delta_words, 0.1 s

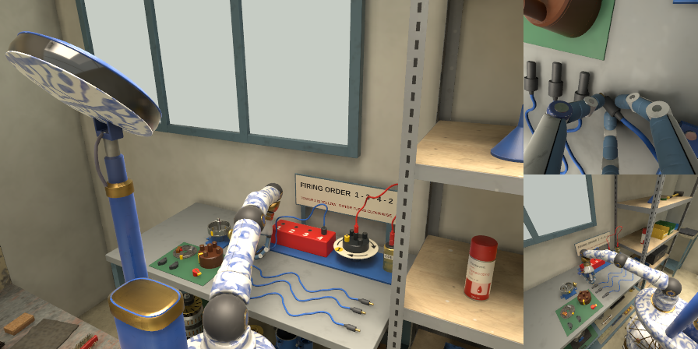R -79 861 1399, -35 89 -29, 71 45 54, 16, tips 0 -18 147, 14 7 146, -13 7 146. Base. Camera 879, -2 36 93, 100 5 0

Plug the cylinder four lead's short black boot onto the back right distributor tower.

R down 2 tipaway 0 close 16t500509496i492496496m510495495 B500500500
